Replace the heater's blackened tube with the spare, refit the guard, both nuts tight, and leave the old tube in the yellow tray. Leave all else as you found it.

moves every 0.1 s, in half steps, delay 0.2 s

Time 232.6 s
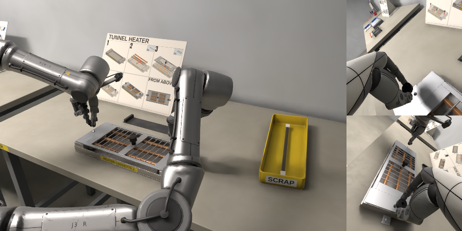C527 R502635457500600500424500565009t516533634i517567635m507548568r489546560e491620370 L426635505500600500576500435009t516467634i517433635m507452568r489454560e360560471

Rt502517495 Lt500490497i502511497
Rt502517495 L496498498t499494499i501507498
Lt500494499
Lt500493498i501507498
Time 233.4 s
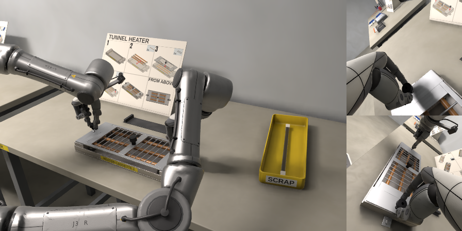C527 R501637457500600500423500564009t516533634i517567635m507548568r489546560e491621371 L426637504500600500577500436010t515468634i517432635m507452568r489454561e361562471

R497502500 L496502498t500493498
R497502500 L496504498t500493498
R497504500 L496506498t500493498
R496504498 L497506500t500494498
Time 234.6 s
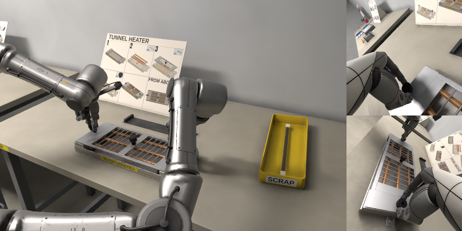C527 R501639457501600499455501589009t516533634i517568635m507548568r489546560e491622361 L425639505500600500545501411010t516468634i517432635m507452569r489454561e355557475

R497500497503582500500 L497500500499582499500t500489497i502512497
R497500500501582499500 L496500501499582499500t499488497i502514496
R497498500501582499500 L497498500499582499500t500487496i503515495e432496547
R497498500500580500500 L499498501499580499500t500485495i503517494
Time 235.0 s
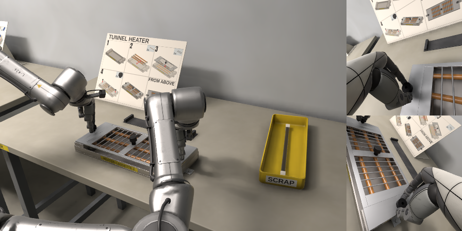C527 R501639457500600500512500599009t516533634i518568635m507548568r489546560e491618350 L425639505499600500488500401009t516467634i516432635m507452568r489454560e341552482

R497498500501566499500 L497498500499566499500t500486496
R497498500501550499500 L497498500499550499500t500486496
R499496499500528500500 L499496499499528499500t500486496
R499494499499512499500 L499494499t500486496
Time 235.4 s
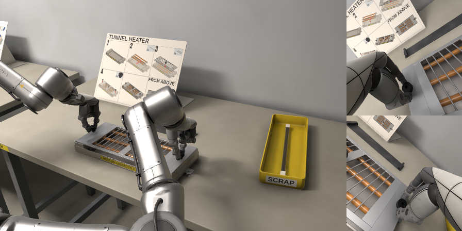C527 R501639457500600501550500587009t516533634i518567635m507548568r489546560e491618350 L425639505499600501450500413008t516467633i517432635m507452568r489454560e330553490

L497492497499502499500t500486496
R496492498 Lt500485496
Lt500486496
Lt499486496
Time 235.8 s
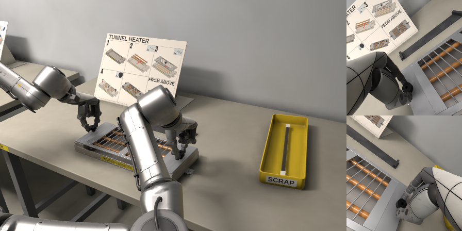C527 R501639457500600500554500584009t516533634i518567635m507548568r489546560e491618351 L425639505499600500446500416008t516467634i517432635m507452568r489454560e328553491

Lt499486496
Lt499486496
Rt503514496i501487496 Lt499488497i502514496
R496496498t501505499i500495499 L499496496t500496499i501505499
R496498498t500499500i501500500 L500498494t500501500i500499500e510500496
Ri501500500 Le510500496
Rt500499500i500500499 Lt500501500
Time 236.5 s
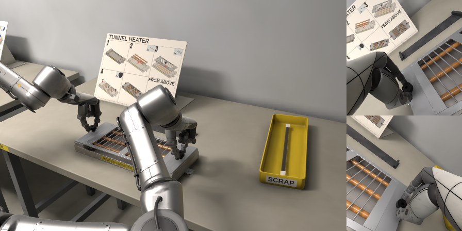C527 R501639457501600500554500584010t515532634i517568636m507548568r489546560e491618351 L426639505499600500446500416010t516467634i516431636m507452568r489454560e328553491

Ri500500499 Lt500501500i501501500
Rt500497500i500502500 Lt499503500i500499500
Rt499494500i500507500m500499503r500499503 Lt499506500i500495499m500500502r500501503
Rt498492500i499510500m500499507r500498506 Lt499509500i500490499m500501506r500501506
